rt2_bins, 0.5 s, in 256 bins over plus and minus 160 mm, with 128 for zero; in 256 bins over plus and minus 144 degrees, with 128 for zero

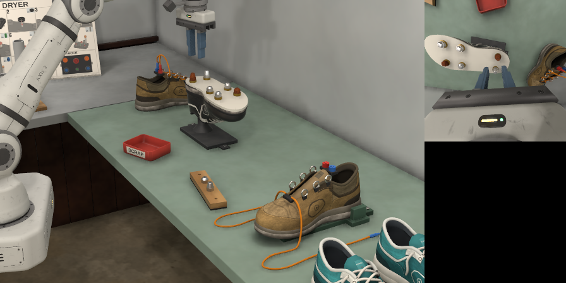R 579 380 244, 0 0 -100, -59 81 0, 28. Camera 371 -1527 777, 12 91 -39, 99 -14 -1

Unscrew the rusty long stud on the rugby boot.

0 121 130 106 128 128 119 190
